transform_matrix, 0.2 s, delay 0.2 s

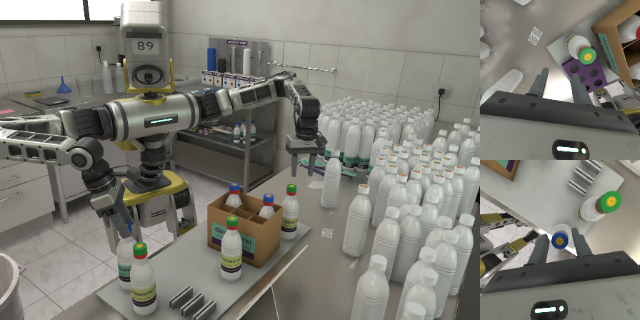R 379 -238 189, 17 30 -94, 87 -49 0, 44. L 444 319 218, 0 0 -100, -50 -87 0, 44. Base. Camera 1136 -493 687, -72 58 -38, 62 79 3
right matrix: 0.464 0.870 0.170 0.379 0.817 -0.494 0.298 -0.238 0.343 0.000 -0.939 0.189; gripper: 0.044
left matrix: 0.868 -0.497 -0.001 0.444 -0.497 -0.868 0.002 0.319 -0.002 -0.001 -1.000 0.218; gripper: 0.044
base: 0.000 0.000 0.000

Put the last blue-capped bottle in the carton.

right matrix: 0.464 0.869 0.170 0.378 0.817 -0.494 0.298 -0.238 0.343 0.001 -0.939 0.175
